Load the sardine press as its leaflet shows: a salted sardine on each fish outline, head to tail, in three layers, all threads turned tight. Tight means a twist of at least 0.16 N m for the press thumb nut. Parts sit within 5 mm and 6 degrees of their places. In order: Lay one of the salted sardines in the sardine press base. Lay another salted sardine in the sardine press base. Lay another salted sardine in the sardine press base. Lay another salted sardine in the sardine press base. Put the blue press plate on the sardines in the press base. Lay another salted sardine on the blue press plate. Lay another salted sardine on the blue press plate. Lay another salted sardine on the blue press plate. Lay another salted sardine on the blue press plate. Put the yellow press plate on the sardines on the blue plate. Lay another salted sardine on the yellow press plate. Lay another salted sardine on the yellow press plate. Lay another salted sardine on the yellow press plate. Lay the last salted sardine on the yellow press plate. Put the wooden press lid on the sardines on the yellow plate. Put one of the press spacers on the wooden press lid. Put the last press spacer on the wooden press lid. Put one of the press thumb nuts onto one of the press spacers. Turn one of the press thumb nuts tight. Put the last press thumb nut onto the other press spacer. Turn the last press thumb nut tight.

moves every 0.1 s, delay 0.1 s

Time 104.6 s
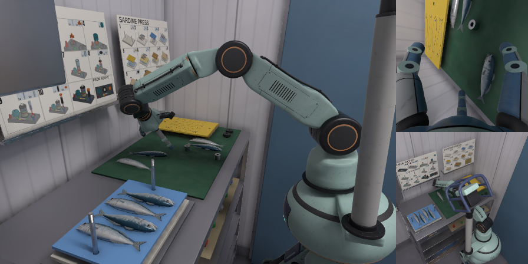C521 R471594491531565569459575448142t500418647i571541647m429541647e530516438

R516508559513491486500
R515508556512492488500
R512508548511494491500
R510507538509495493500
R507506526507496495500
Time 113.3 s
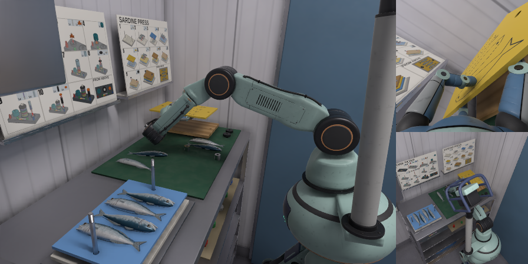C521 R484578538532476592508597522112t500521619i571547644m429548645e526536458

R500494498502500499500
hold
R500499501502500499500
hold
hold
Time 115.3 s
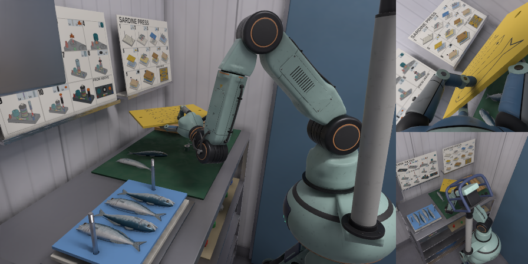C521 R488565468450476583488597521112t500521619i571547644m429548645e544498424

R503492449502482501500
R502492448502483500500
R501493448501484500500
R501494448501485501500
R500495447501485501500
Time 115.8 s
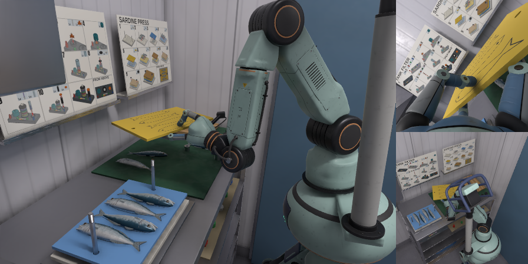C521 R489562440426476563483597516112t500521619i571547644m429548645e551492414

R499495447501487501500
R498496447501488501500
R497498447501489501500
R496499446500491501500
R495501447500492501500
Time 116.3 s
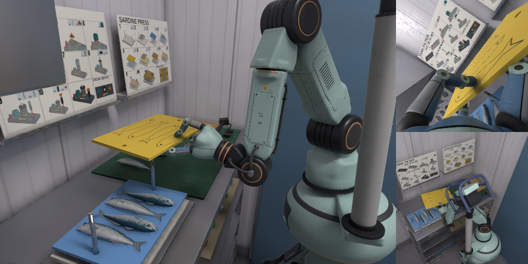C521 R488560411414476546479597512112t500521619i571547644m429548645e556491402

R495503446501492501500
R494506449501493500500
R492509449500493500500
R492514451500493501500
R491517456501494501500
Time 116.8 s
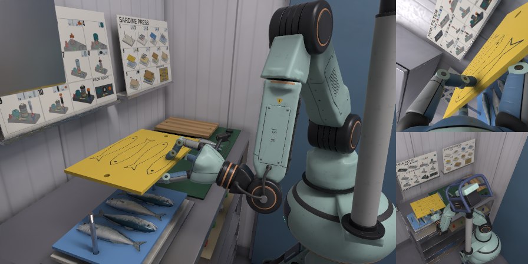C521 R485564382409477535478597508112t500521619i571547644m429548645e557496389

R488518474501496501500
R487517491
R491510501
hold
hold
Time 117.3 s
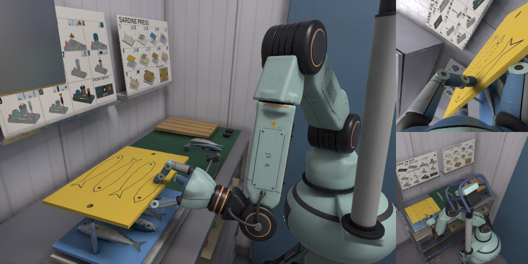C521 R480572372408476531477597508112t500521619i571548644m429548645e553505381

R501499500
R500500500
R500501500500500502500
R500502500500499502500
R500503500
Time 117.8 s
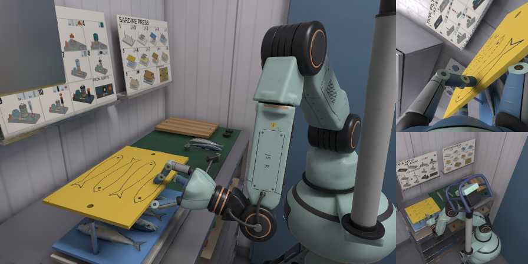C521 R480572372408475530477597507112t500521619i571547644m429548645e552505381

R500504500
R500506500
R500507500
R500509500
R500512500
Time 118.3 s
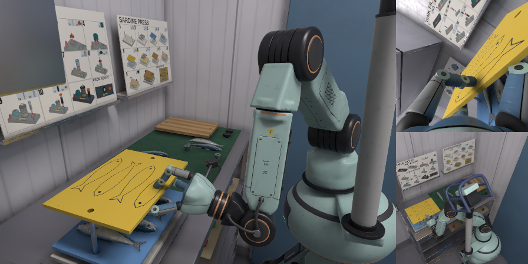C521 R480576372408475530476597507112t500521619i571547644m429547645e551508379

R500515500
R500514500
R500508500
R501502500
hold
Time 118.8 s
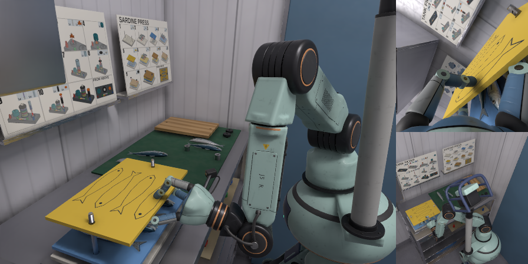C521 R480582372408475530476597507112t500521619i572548644m429548645e548514377

hold
R499507501499500498500
R498515501498500495500
R498517501498500494500
R498513500498499494500
R498508501498499494500
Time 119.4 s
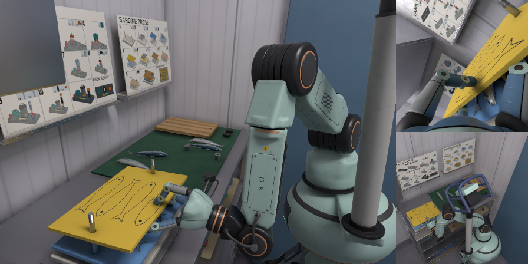C521 R480588372406482531483598505113t500521619i571548644m429548645e548515376

R499503501499500495500
R500500500499500497500
hold
hold
hold
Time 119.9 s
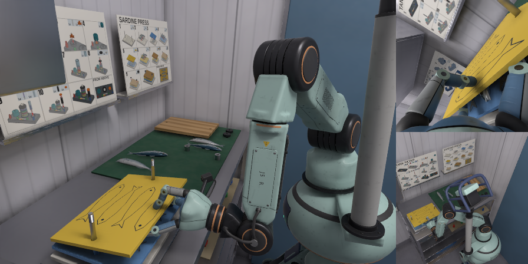C521 R479590373405491531491600502112t500521619i572548644m429548645e549513377

hold
Rt500490512
Rt500483517
Rt500487510
Rt500486508
Rt500485507
Rt500484509
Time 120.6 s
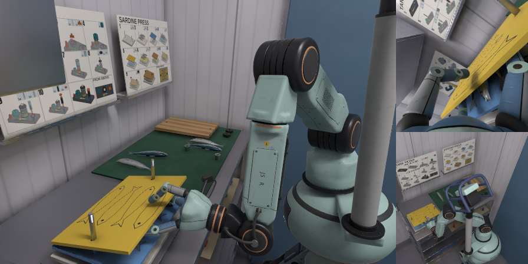C521 R479590373405490530491600502099t500506633i571543646m429544646e549513377

Rt500484507i499496501
Rt500484505
Rt500485504m500496501
Rt500485503i500496501
hold
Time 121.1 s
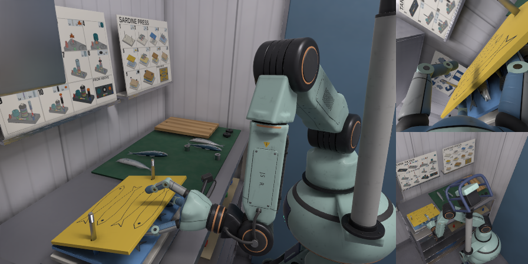C521 R479590373405490530490600502107t500481644i571543646m429544646e549513377

hold
hold
hold
R507503498501501500500
R514505495501502499500
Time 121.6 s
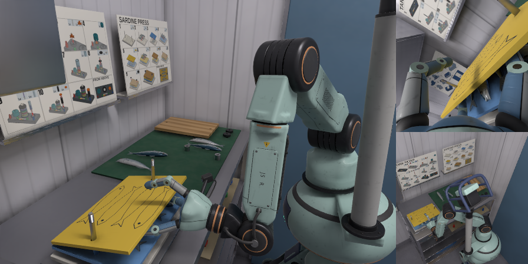C521 R479590373405490530490600502114t500471645i571543646m429544646e549513377

R517504493499501495500t500486500
R515501494497500491500
R512500496496500490500t500487499
R510501497496500490500t500491499
R506504498497500490500
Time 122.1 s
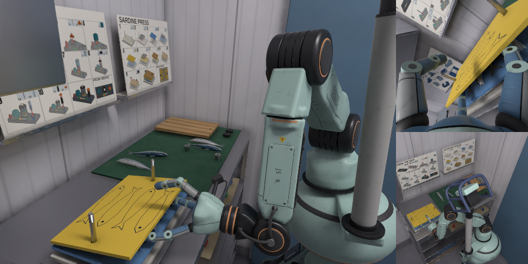C521 R486592370405501532501600500121t500458645i572540646m429541647e554508375

R503506499497501491500t500497499
R501507500498500493500
R502506499498500495500t500501499
R506504498
R511502496t500501500
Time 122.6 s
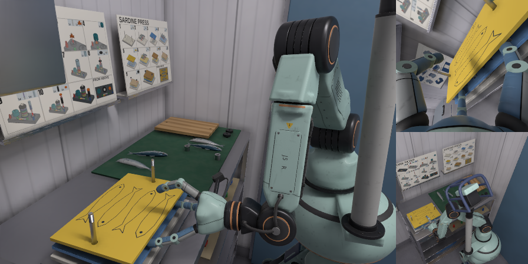C521 R488596369406516532515599495124t500453644i571540646m429540647e557503377

R515499494500500499500t500501500
R516497494t500499501
R511497496t500497501
Rt500496501
Rt500497501
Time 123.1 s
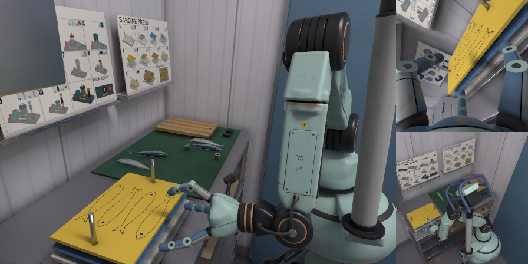C521 R495595367407517532516599494124t500453644i571539646m429540647e562502375

Rt500498501
hold
hold
R507489498t500497501i489495500m510495500
R513478498498502500500
R513483513487511498500t500497501i489496500m509495500
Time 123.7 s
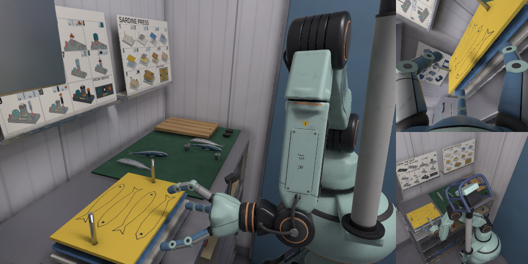C521 R496593366407517532516599494123t500449646i569538647m431539647e563500376

R508494529475520497500t500498500i490496499m508496499
R504499539469526498500t500498500i490495500m509495499
R505501543468529499500t500489500i490494500m509495499
R506501545468531501500t500488500i489494500m510494500
R505501546470533503500i490494500m511494500
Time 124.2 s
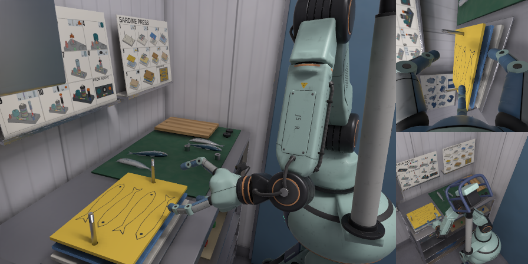C521 R501590382423538551509585449102t500443647i552530647m447531646e568489389

R505502545472533505500i490494500m511494500
R505502546473534506500i490494500m511494500
R505501546474535507500i490494500m510494500
R505501546475535508500i490494500m510494500
R506501546476535510500t500510500i497498499m503498499
